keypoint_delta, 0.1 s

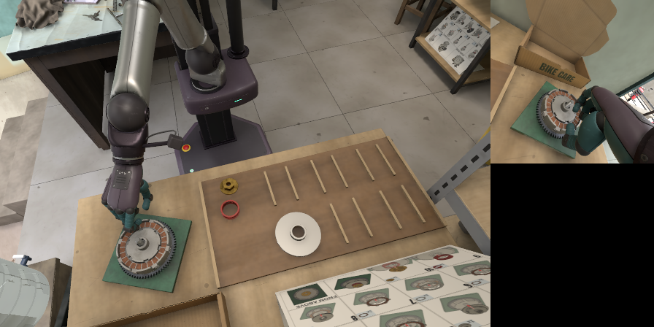R -270 595 245, -3 99 -15, -18 -15 -97, 12, tips 17 28 106, 17 66 108, 6 44 74, -10 40 66, -22 39 59. Camera 689, -5 84 54, 100 6 0

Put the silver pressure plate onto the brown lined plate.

R498479492506499518506505518t500500500i500500500m500500500r500500500l500500499
